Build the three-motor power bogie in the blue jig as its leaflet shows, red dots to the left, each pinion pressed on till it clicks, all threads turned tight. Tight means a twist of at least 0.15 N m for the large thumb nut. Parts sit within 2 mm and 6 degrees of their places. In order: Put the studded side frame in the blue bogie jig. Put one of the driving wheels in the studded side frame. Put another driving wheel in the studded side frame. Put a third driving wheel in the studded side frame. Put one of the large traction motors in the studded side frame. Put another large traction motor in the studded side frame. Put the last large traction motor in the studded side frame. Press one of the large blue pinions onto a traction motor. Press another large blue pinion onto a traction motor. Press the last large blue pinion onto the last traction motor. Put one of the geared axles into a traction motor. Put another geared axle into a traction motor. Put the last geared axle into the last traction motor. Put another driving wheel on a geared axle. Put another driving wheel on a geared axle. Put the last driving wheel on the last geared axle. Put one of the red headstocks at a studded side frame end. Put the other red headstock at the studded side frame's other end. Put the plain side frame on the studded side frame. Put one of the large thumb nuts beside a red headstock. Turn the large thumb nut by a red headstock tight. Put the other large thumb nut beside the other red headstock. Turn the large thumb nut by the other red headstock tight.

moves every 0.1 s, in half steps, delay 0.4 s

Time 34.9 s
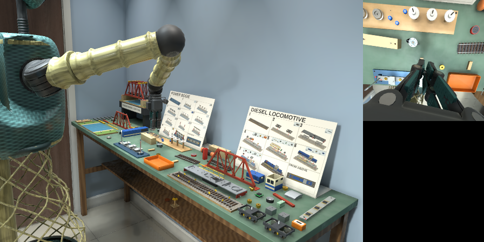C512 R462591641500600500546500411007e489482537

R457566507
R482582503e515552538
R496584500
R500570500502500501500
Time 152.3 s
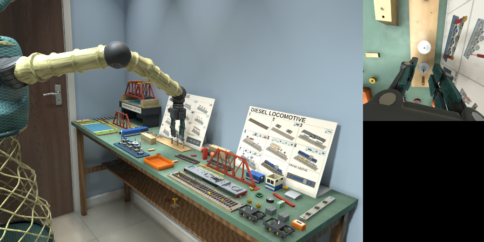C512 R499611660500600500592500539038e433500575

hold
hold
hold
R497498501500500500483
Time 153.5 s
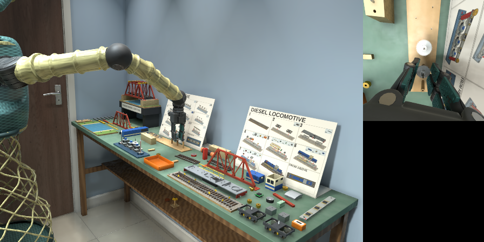C512 R499614660500600500592500539028e433501576

R498500499
hold
hold
hold
R497484501
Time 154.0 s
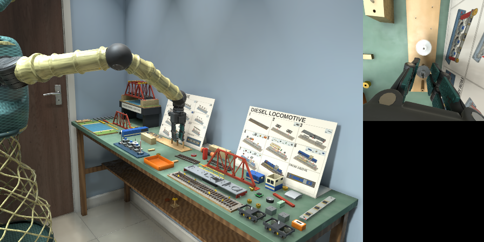C512 R499614660500600500592500539028e433501576

R497466501
R499446502e494494478
R499434502e492488477
R498420499
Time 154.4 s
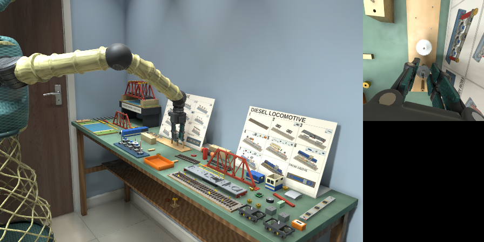C512 R499612660500600500592500539028e433500575

R495410501
R477416496
R455432490500498500500
R423462481500492500500
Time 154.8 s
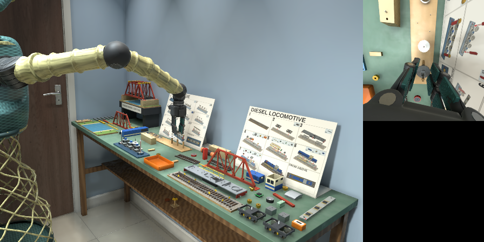C512 R499597660500600500592500539028e431497570

R397486475499488502500
R382498472499486502500
R379502470498486503500
R376502470498484503500
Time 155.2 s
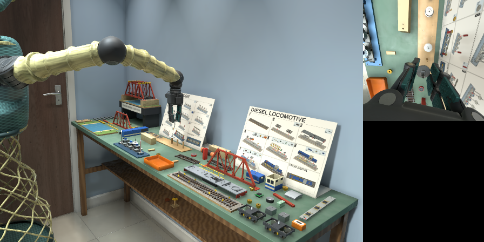C512 R487585657501600500591499542028e427495559

R376502470498482503500
R376502470498484503500
R380502472498486503500
R397508475499488502500
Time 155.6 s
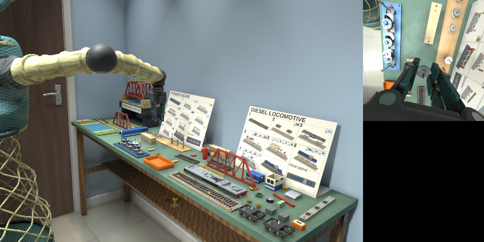C512 R464585651500600500586500551028e421506540

R419518481499492502500
R449532489498496503500
R475538495
R489542498
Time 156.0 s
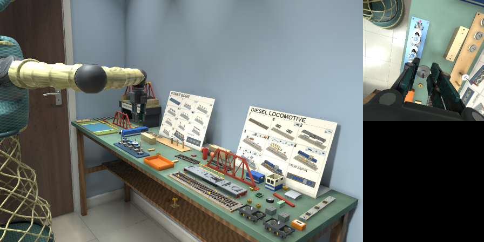C512 R438586645500600500580500560028e415525528

R496542500
R500538500
R500532500
R497516501
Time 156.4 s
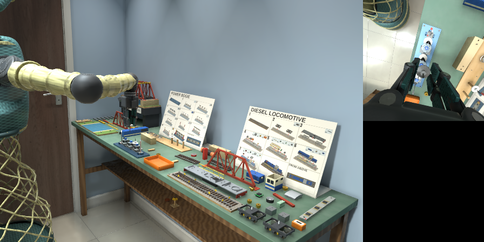C512 R432593644499600498579502561028e413530526

hold
hold
hold
hold
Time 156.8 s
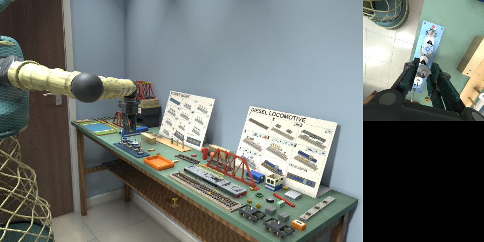C512 R433600643499600499579502561028e414529526

R499500502
R496502502
R495506501
R497508501499500502500
R499508502
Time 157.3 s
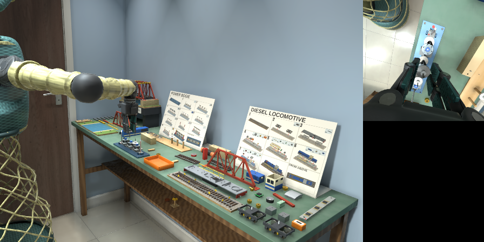C512 R432600644499600499579502561028e414529526

R499508502
R497506501
R498504499
R500504500
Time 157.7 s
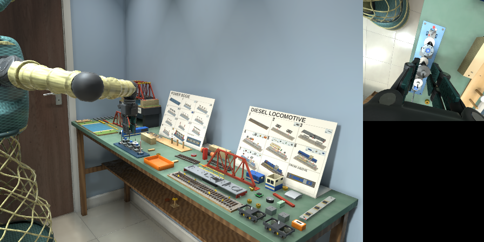C512 R432601644498600498579503561028e414528527

R499504502
R499504502
R497504501
R498506499
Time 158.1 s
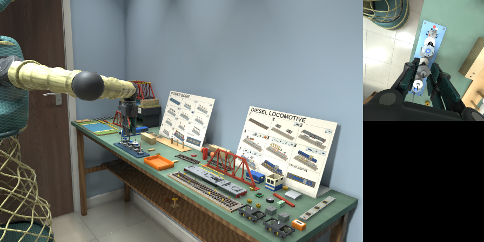C512 R432603644498600498579503561028e414527527

R500508500
R500510500
R499510502
R497510501
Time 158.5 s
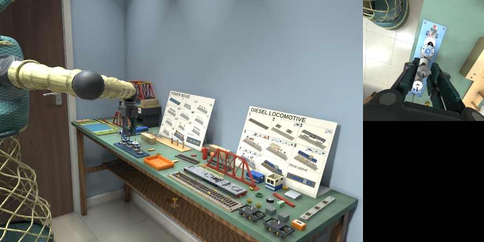C512 R432604644498600498579503561028e414527527

R497510501
R498510499
R500510500
R499510502
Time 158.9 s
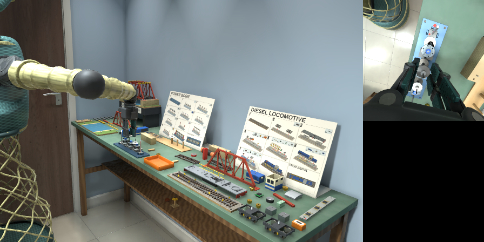C512 R432607644498600498579503561028e415526528

R499510502
R499508502
R497506501
R497504501
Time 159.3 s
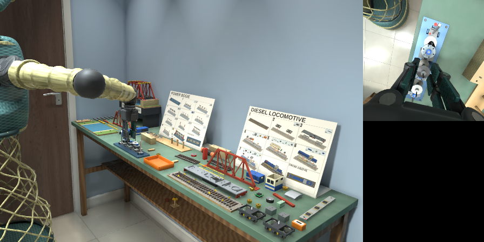C512 R432609644498600498579503561028e415525528

R499504502
R500506500
R498508499
R497506501
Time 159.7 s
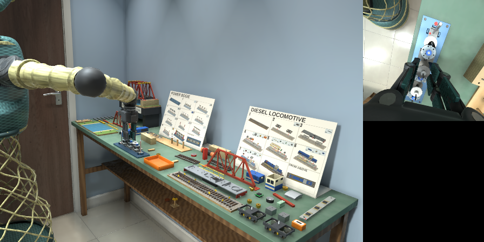C512 R432611644498600498579503561028e416524529

R499502502
hold
hold
R499500502500500500510
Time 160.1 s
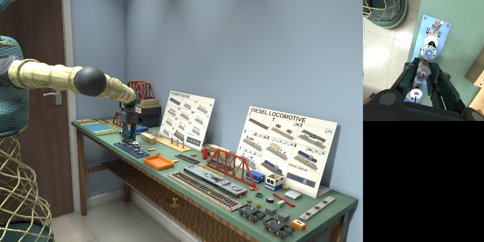C512 R432612644498600498579503561028e416524530

hold
hold
hold
hold
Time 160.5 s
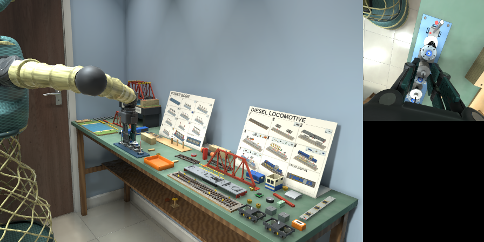C512 R432612644498600498579503561028e416523530

hold
R498496499
R498482499
R500462500
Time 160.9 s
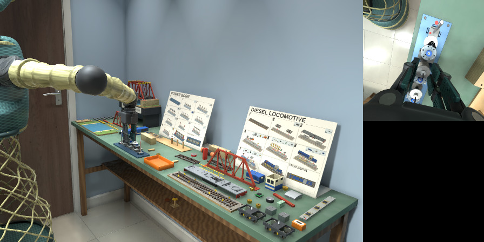C512 R432613644498600498579503561038e417523530

R501434503
R507416504500500500512
R527426513
R554450526498502499500
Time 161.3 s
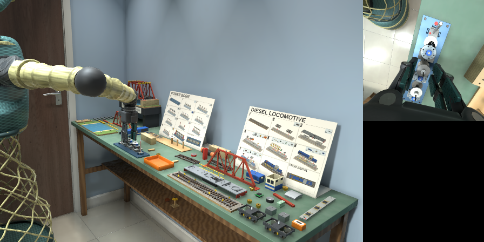C512 R432609644498600498579503561038e415525528

R583476541499504497500
R601492549501506498500
R611498552501508498500e535406587
R614498551501510498500
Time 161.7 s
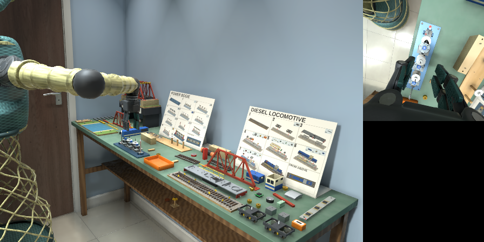C512 R438594647498600498580502560050e417521530

R614498551501510498500
R612498550502508497500
R607498550502506497500
R599504545502506497500
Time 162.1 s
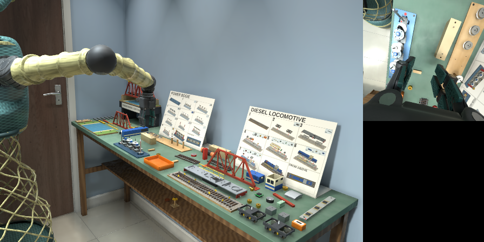C512 R462593657498600499583502556050e424500549

R571522534
R540540518
R518544505
R504538500501502498500
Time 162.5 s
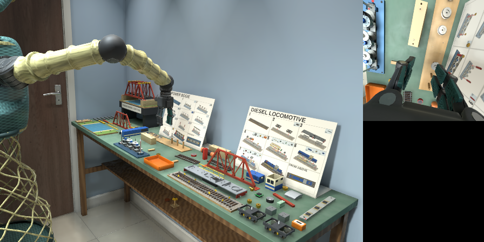C512 R487594669499600499586501551050e430492571

R498522499
hold
hold
hold
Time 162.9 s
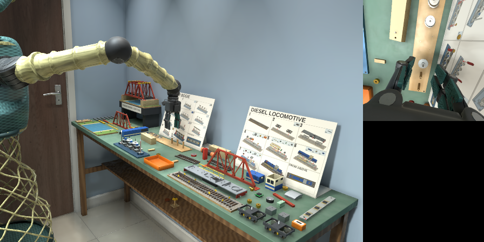C512 R491603671499600500586501550050e432494578

hold
R498512499500500500488
R499526497
R499538497
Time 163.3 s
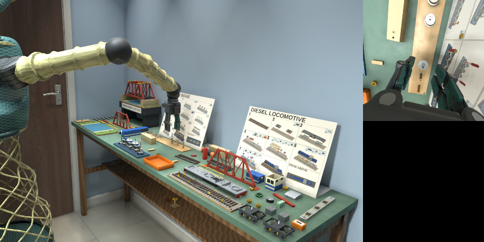C512 R491603671500600500586500550050e432495578

R500542500
R500534500
R498522499
R497510501
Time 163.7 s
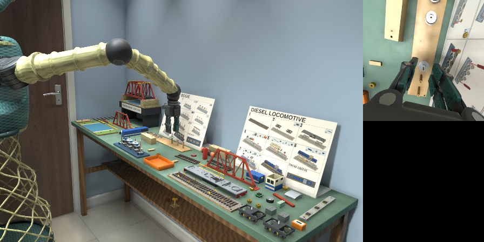C512 R491609670500600500586501550038e433496579

hold
hold
R498498499501500498483
hold
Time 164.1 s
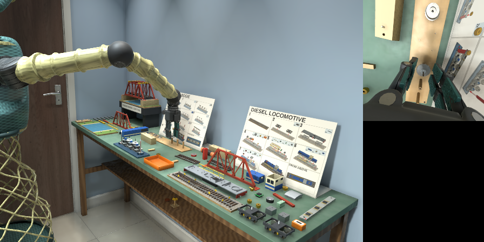C512 R491614670500600500586500550038e433498581

R497498501500500500500
R499500502
hold
R498498499500500500491
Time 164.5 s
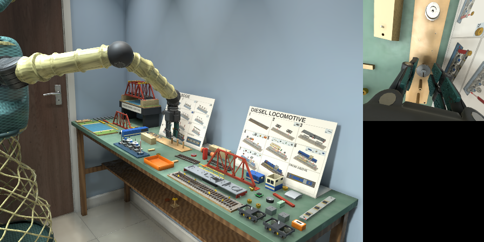C512 R491614670500600500586500550028e433498581

hold
hold
R499498502
R499496502
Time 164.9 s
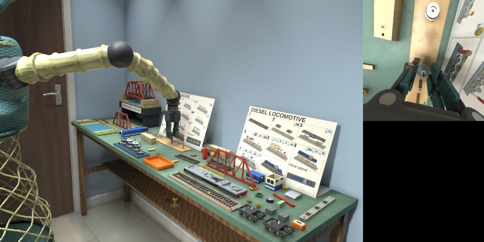C512 R491614670500600500586500550028e433498581

R499482502
R497466501
R497448501
R498434499
R498418499
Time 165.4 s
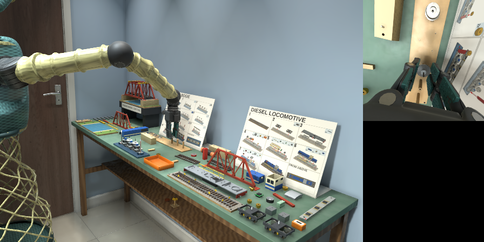C512 R491613670500600500586500550028e433498580

R493408500
R476416498e488480465
R452436491499498502500e486488455
R419466484499496502500e484498443
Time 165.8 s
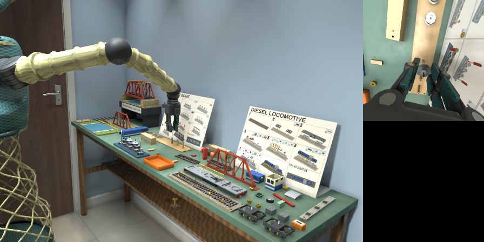C512 R491599670500600500586500550028e431493576

R394488480499494502500e483512433
R379498477499492502500
R375500477499492502500
R373502476499492502500
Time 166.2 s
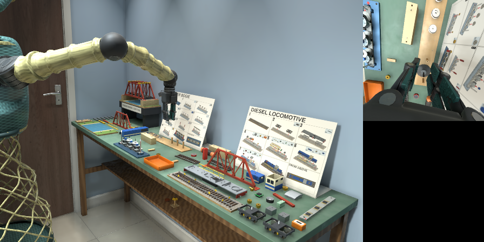C512 R478585668500600500586500552028e428490566

R373502476498492503500
R373500476498492503500
R378502476498492503500
R395510479499494502500
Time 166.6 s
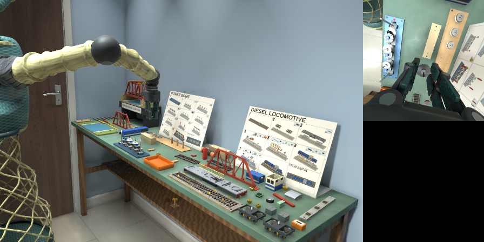C512 R455585663501600500583499556028e424496550

R417518484499496502500
R446530490
R472538496
R489542498
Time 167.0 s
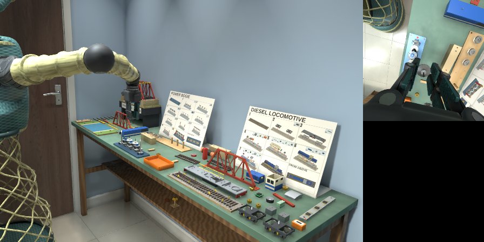C512 R429585658500600500580500561028e421505540

R497542501
R498538499
R497530501
R499518502
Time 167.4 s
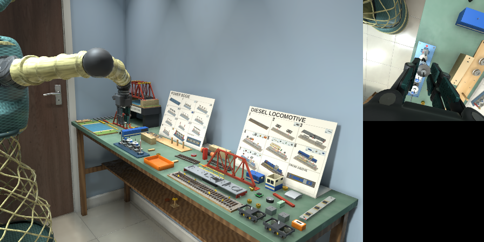C512 R422593657499600499579501561028e421506540

hold
hold
hold
hold
